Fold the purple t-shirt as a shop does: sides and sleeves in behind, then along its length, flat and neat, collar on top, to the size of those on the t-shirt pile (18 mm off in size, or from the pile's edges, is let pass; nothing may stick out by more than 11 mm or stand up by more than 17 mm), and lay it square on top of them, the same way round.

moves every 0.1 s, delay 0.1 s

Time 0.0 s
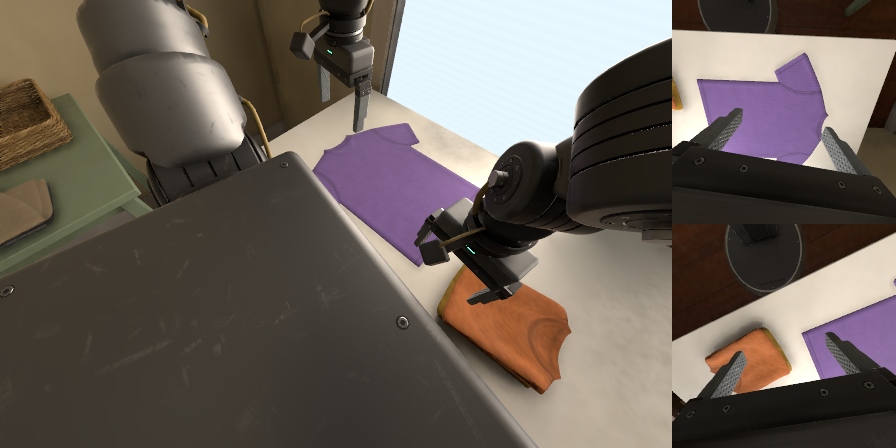C560 R547592282500600500444500583110e590495245 L502571357500600500444500583110e442482354 E556560

hold
E490499
E465495
E432491
E399486
E380484
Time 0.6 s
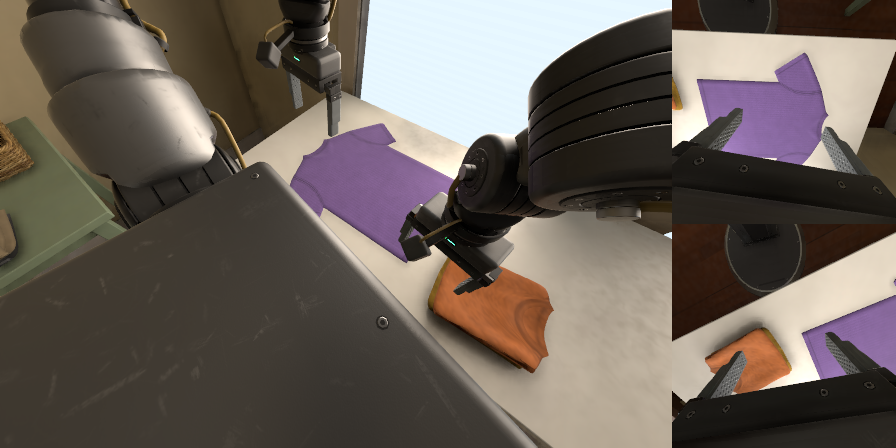C559 R536593290500600500428500569110e585495263 L476572354500600500428500569110e417483338 E544558

E377483
E394485
E427490
hold
hold
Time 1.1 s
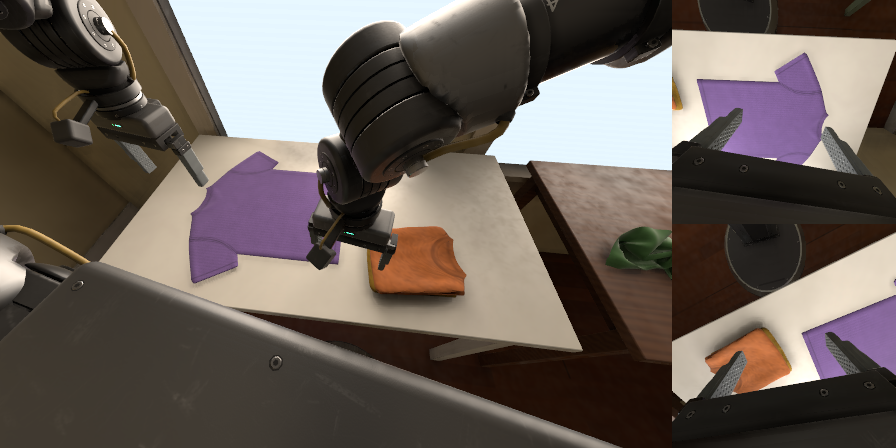C555 R504594298500600500403500526110e560497299 L421573327500600500403500526110e377484284 E515555

hold
hold
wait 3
R500498500 L500498500
R500494500e500494500 L500494500e500494500
R500488500e500488500 L500487500e500487500
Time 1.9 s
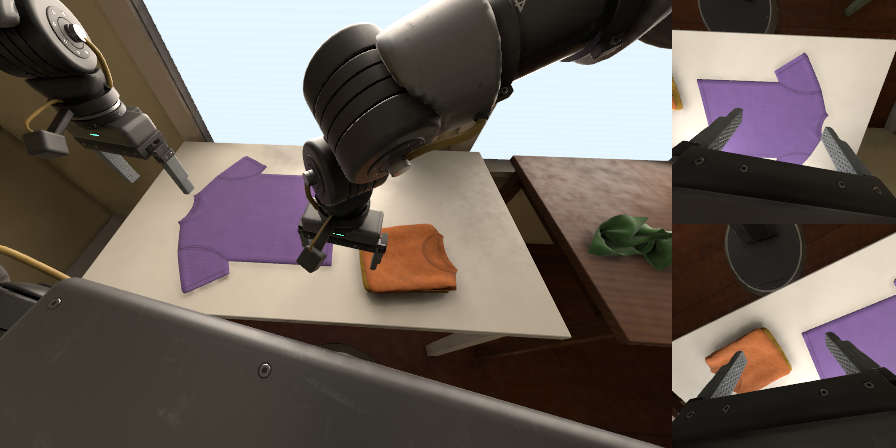C554 R503593298500600500403500524110e559496300 L419573325500600500403500524110e376484282 E514554

R500481500e500481501 L500481500e500480501
R501476499e500477500 L501476499e500477500
R500471499e501472498 L501471499e501474498
R500470499e501472497 L500470499e501474497
R500473500e501474498 L500472500e501475498
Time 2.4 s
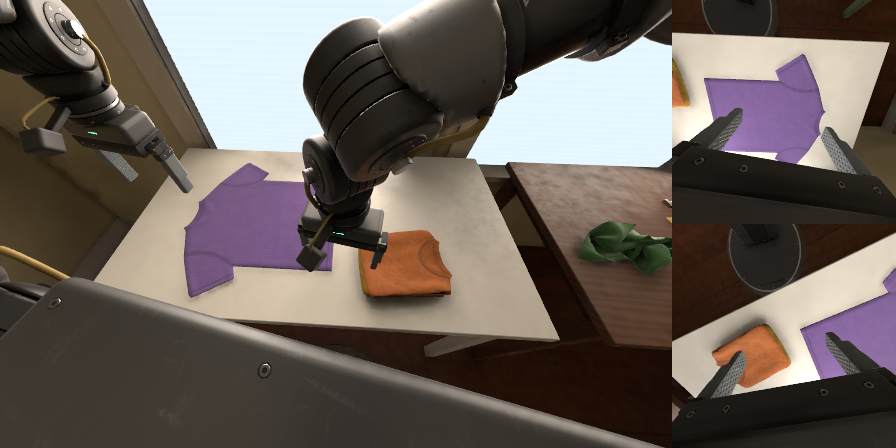C554 R503592298500600500403500524110e559495299 L419571325500600500403500524110e376483281 E514554

R501476500e501477500 L500477500e500477500
R501478501e500478501 L500478501e500477501
R500477500e500477501 L500477500e500476501
R500476500e500475500 L500475500e500475500
R500475499e500475500 L501475499e500475500
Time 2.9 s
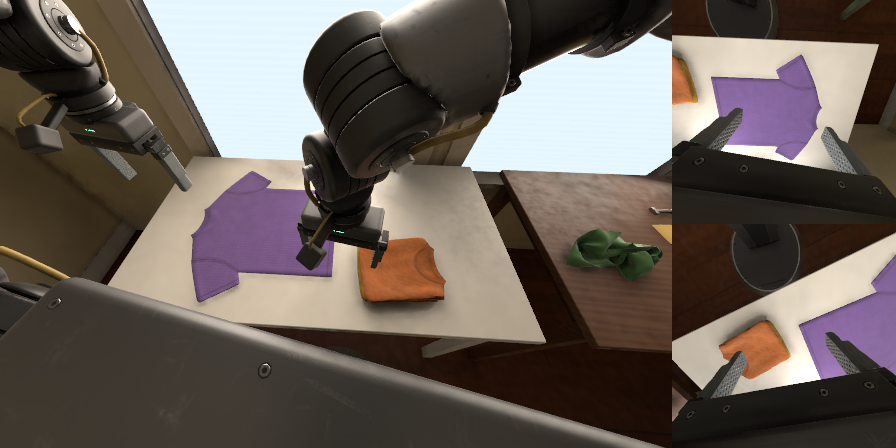C554 R503592298500600500403500524110e560495299 L419571325500600500403500524110e376483281 E514554

R500476500e500476500 L501476499e500476501
R500476500e500476500 L500476500e500476501
R500477500e500477500 L500477500e500476501
R500475500e500475500 L500475501e500475500
R500475500e500475500 L500475500e500475500
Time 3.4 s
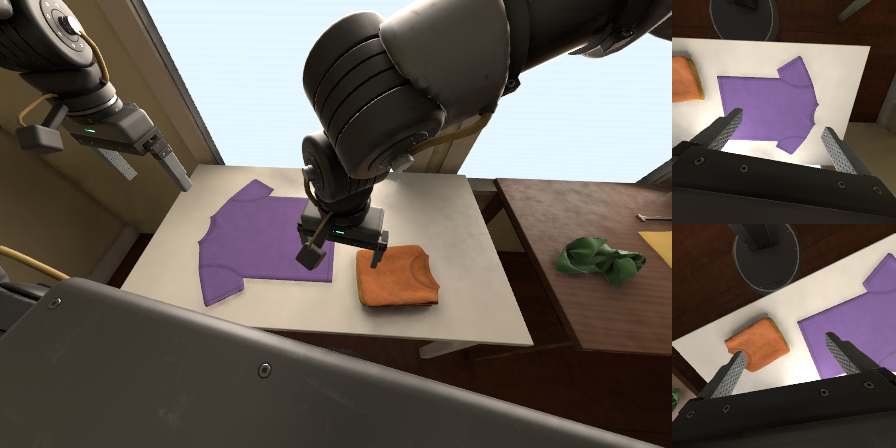C554 R503592298500600500403500524110e560496299 L419572325500600500403500524110e376483281 E514554

R500475500e500475500 L500475500e500475500
R501476499e500476500 L500476499e500476500
R500476500e500476500 L501476500e500476500
R500477500e500477500 L500477500e500477501
R500481500e499479502 L500481500e499478503
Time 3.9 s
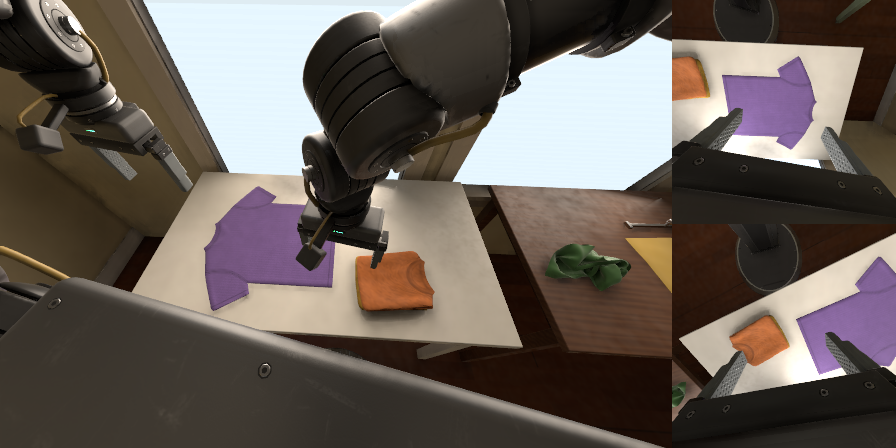C554 R503592298500600500403500524110e559495299 L419571325500600500403500524110e376483281 E514554

R501487500e499484503 L500486500e499483504
R500493500
R500497500
hold
hold
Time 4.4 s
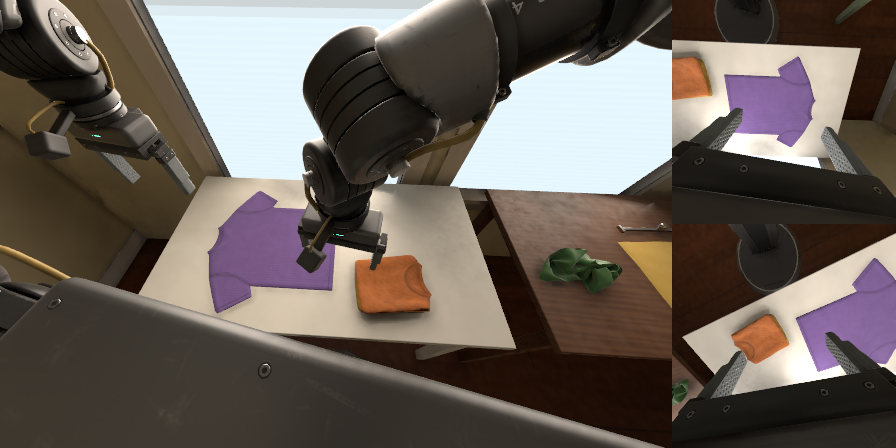C554 R503594298500600500403500524110e559496300 L419573325500600500403500524110e376484282 E514554

hold
B500500502
B500500509
B500500522
L499500499 B500500537
R498500499 B500500549
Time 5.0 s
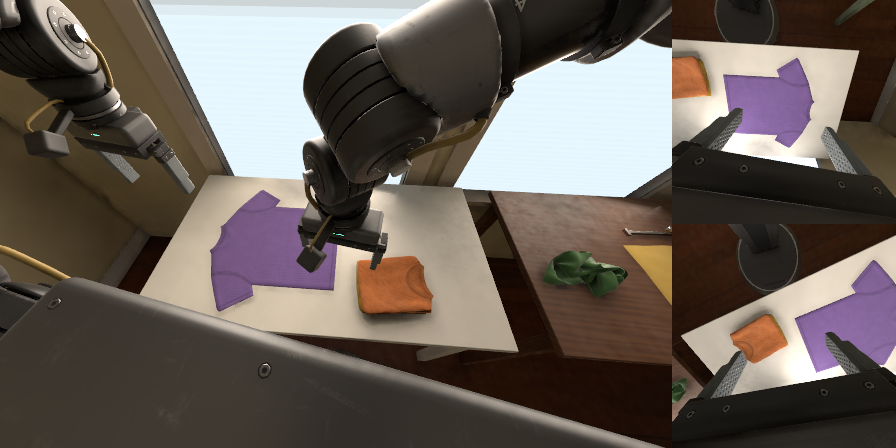C554 R503594298500600500403500524110e557496300 L419573325500600500403500524110e374484280 E514554

L497500498 B500500559
B500500568
L499499499 B500500576
L500499499 B500500580
B500500580
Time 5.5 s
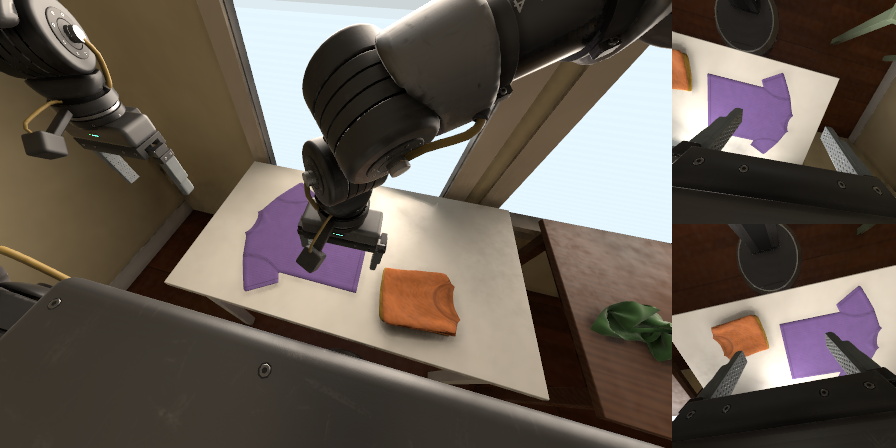C554 R503594298500600500403500524110e557496301 L419573325500600500403500524110e374484278 E514554

B500500580
B500500575
R500499500 B500500570
B500500563
B500500554
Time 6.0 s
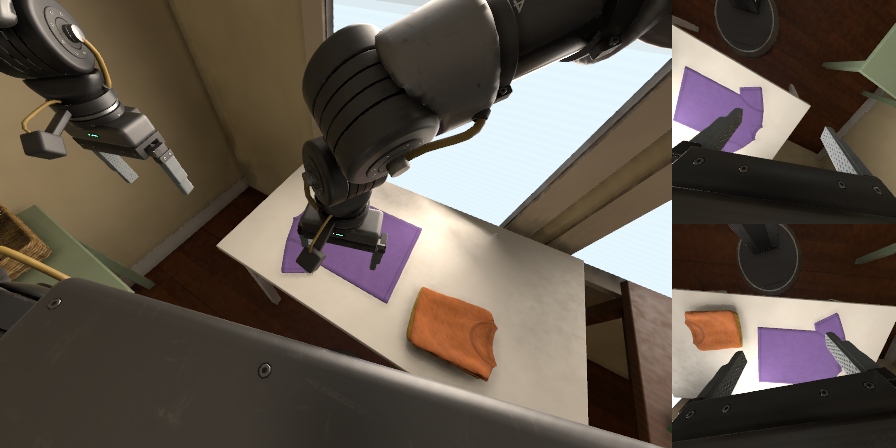C554 R503594298500600500403500524110e557496301 L419573325500600500403500524110e375484279 E514554

B500500542
B500500529
R502500500 L502500501 B500500515
L503500501 B504500505
B514500500
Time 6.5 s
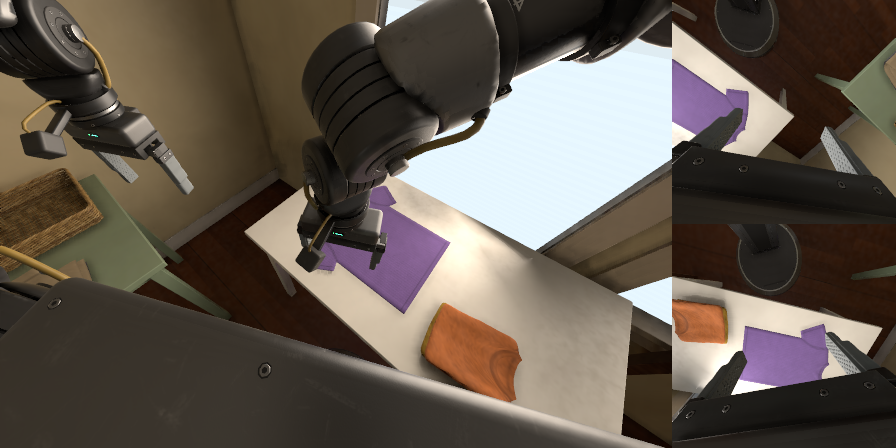C554 R503594298500600500403500524110e560496300 L419573325500600500403500524110e376484283 E514554

B528500499
B542500500
B553500500
B560500500
B564500501
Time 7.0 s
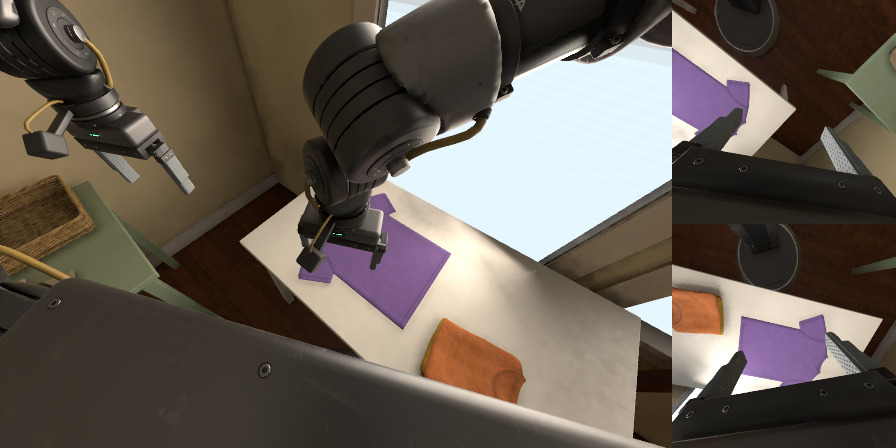C554 R503594298500600500403500524110e560496303 L419573325500600500403500524110e377484286 E514554

R501500499 B565500501
B561500501
B554500501
B545500501
B532500500
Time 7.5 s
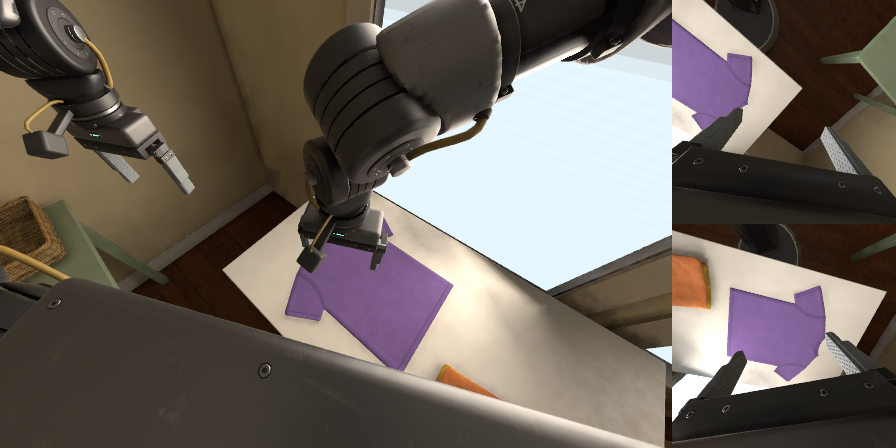C555 R503594298500600500403500524110e559496301 L419573325500600500403500524110e376484283 E514554

B517500500
B505500496
L499497493 B500500484
B499500468
L503499501 B500500453
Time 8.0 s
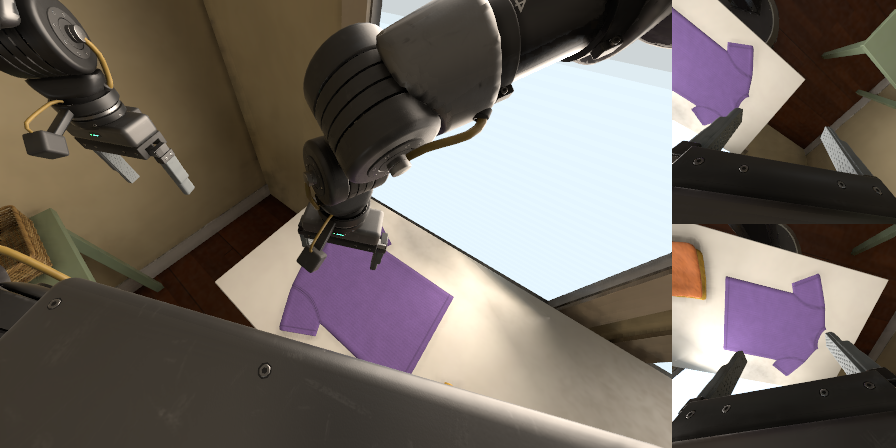C554 R503594299500600500403500524110e561496300 L419573325500600500403500524110e378484285 E514554

R504501504 B500500440
B500500430
B500500426
B500500425
B500500427
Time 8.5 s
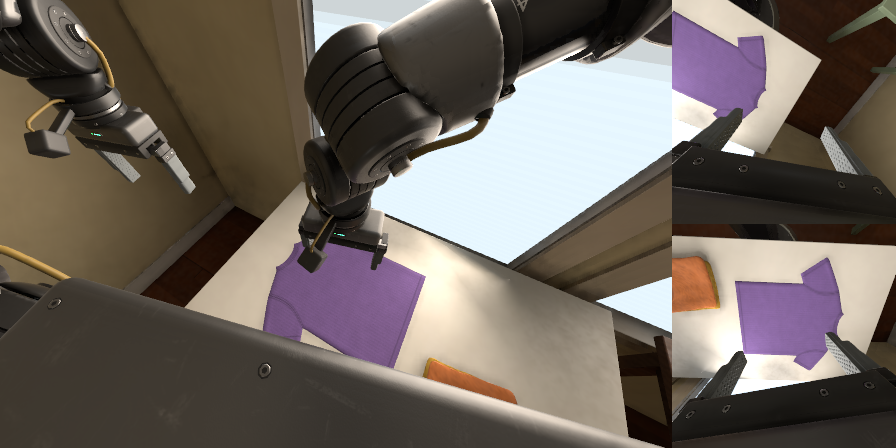C555 R503594298500600500403500524110e561496297 L419573325500600500403500524110e378484285 E514554

B499500433
B500500443
B500500457
B500500472
B500500487
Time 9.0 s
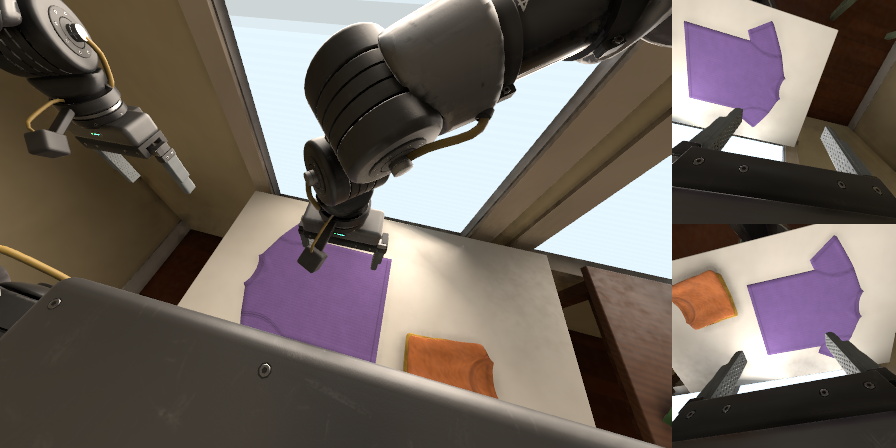C555 R503594298500600500403500524110e560496299 L419573325500600500403500524110e376484283 E514554

R498499498 L498499497
hold
hold
hold
hold
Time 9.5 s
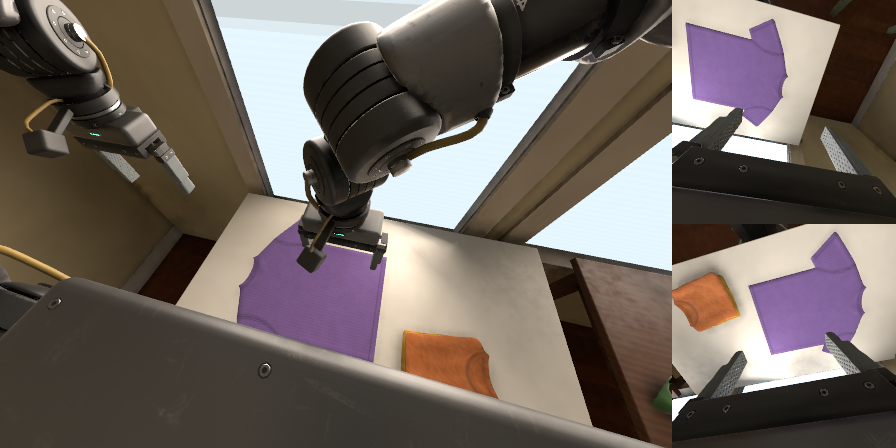C554 R503594298500600500403500524110e560496300 L419573325500600500403500524110e376484282 E514554

L501500500
L500500499
hold
hold
hold
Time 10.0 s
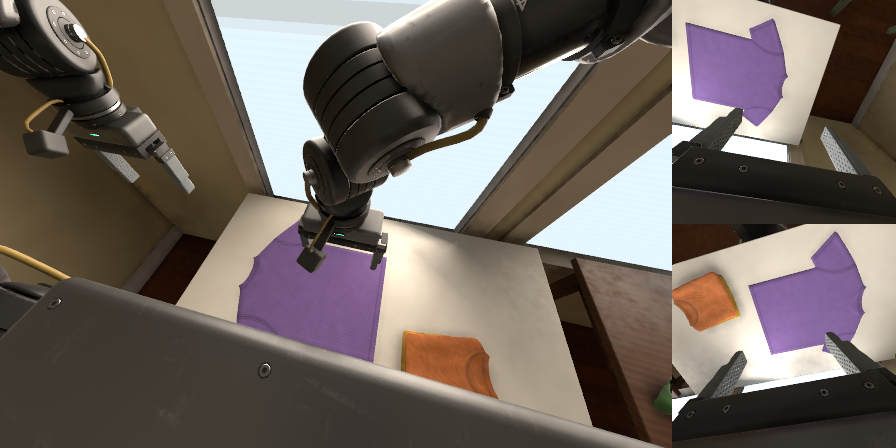C554 R503594298500600500403500524110e559496300 L419573325500600500403500524110e376484282 E514554

hold
hold
L500500500
L498502499500501499500
L495503499e496503497
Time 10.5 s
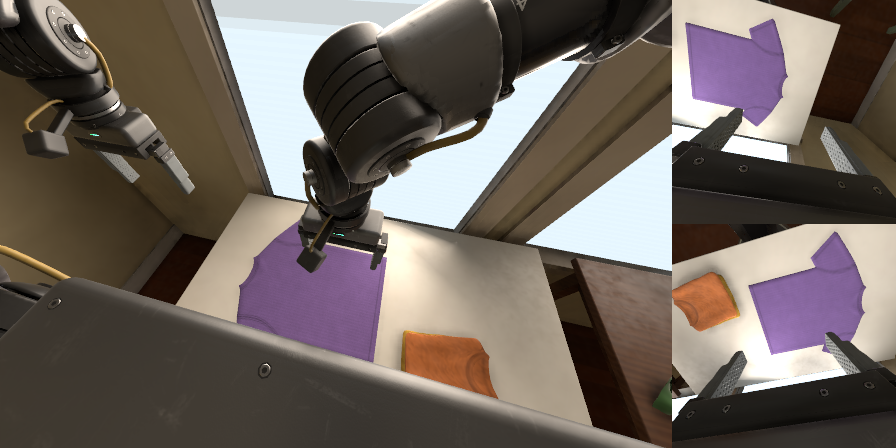C554 R503594298500600500403500524110e559496300 L419573325500600500403500524110e375484282 E514554

L493505499499502498500e494503495
L491506499499503497500e494504494
L490508499499504496500e491506493
L489510498500505496500e489508492
L487512497500505496500e488509491
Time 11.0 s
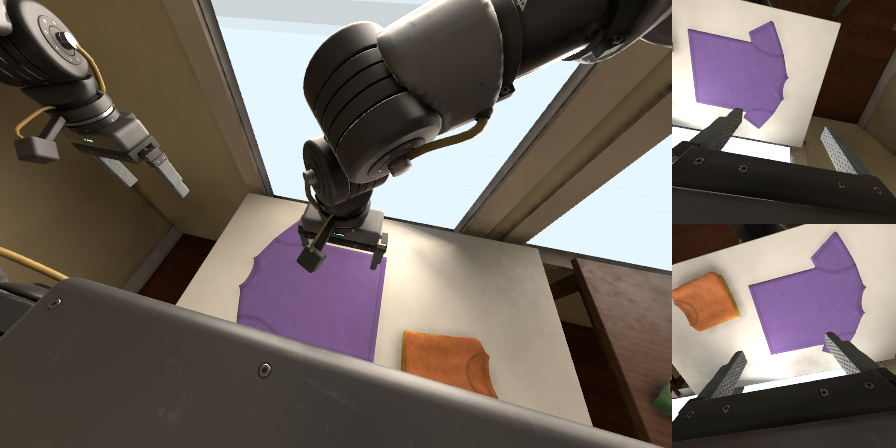C554 R503594298500600500403500524110e559496300 L415576325505600499404505529110e372487279 E514554

L486514497500506495500e486512490
L485516496499507494500e485513490
L484518495500508493500e485515489
L484521493500508493500e484516488
L484524493501509492500e483519488
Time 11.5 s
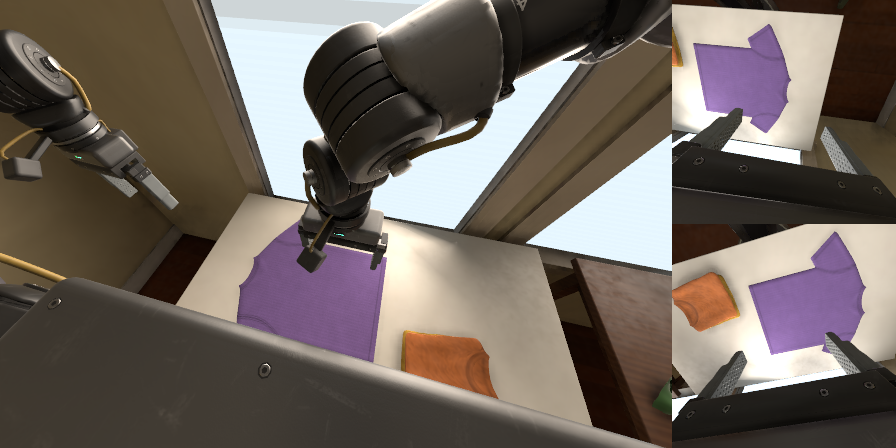C554 R503594298500600500403500524110e559496300 L408584323514599497409514539110e365493274 E514554

L485527491501510492500e483521489
L486529490501511491500e483523489
L487532488502512491500e483525489
L489534487502513490500e482526489
L492537485503514490500
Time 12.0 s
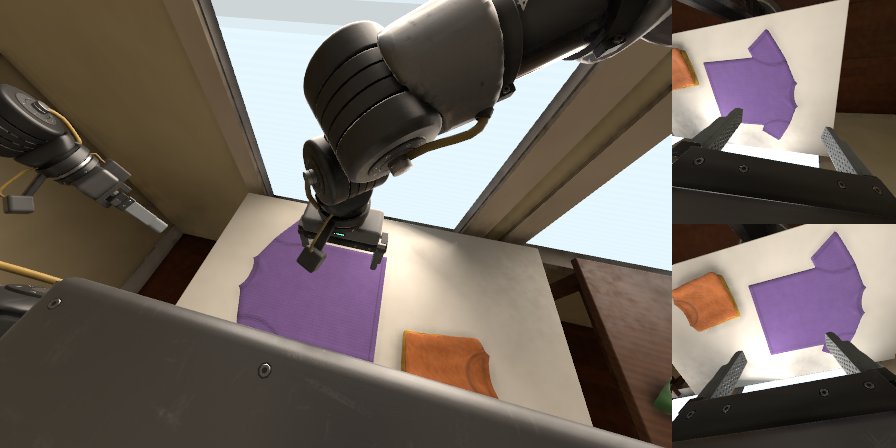C554 R503593298500600500403500524110e559496300 L402597318528596495420526555110e356504269 E514554

L494540483504514489500
L497541481505515489500e486531492
L500543479505516489500e485533492
L503543479506516490500e487535495
L506545476506517490500e489535498
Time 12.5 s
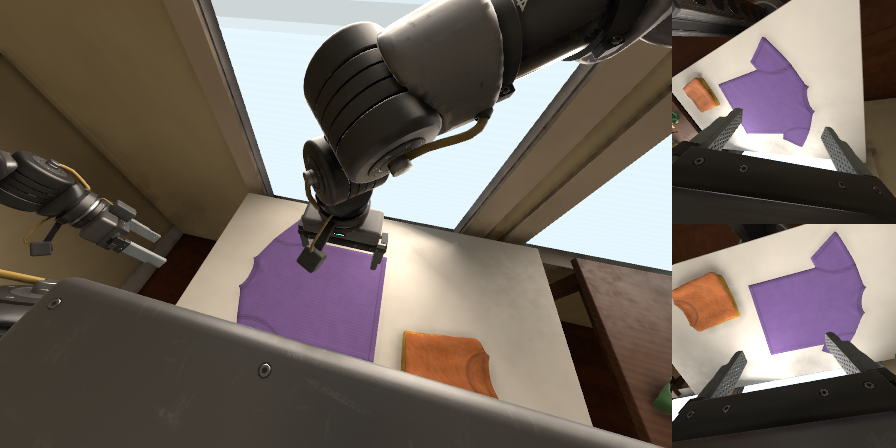C554 R503594298500600500403500524110e559496300 L400616310543590493442534574110e349520265 E514554

L509544475506518490500e491536501
L511545472507519490500e493535503
L513543471508519491500e494532503
L514542469508520491500e495532504
L515540467508521491500e497532507
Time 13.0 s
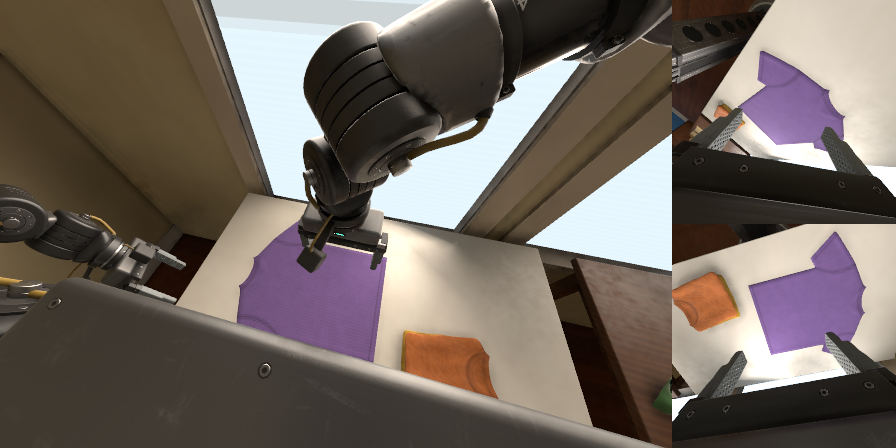C554 R503594298500600500403500524110e559496300 L405637297555583488472532591110e346536266 E514554

L515539466508521492500e499532509
L515538464508521493500e501530512
L515538462506521495500e502530518
L515542458500520501500e507535528
L516546456493516511500e511542540
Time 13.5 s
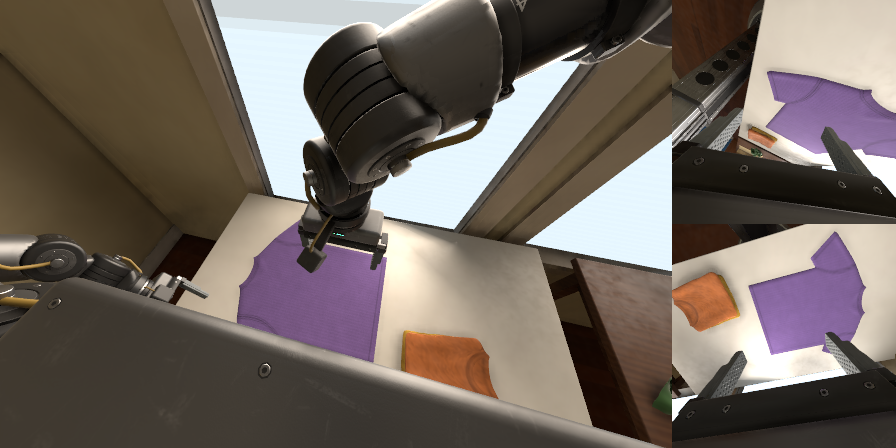C554 R503594298500600500403500524110e559496300 L412656281559578477508522597110e347550274 E514554

L513544463488509521500e518544547
L510536474488502528500e523542549
L507528487493497529500e527537547
L508522495498495528500e528535542
L509518501502494525500
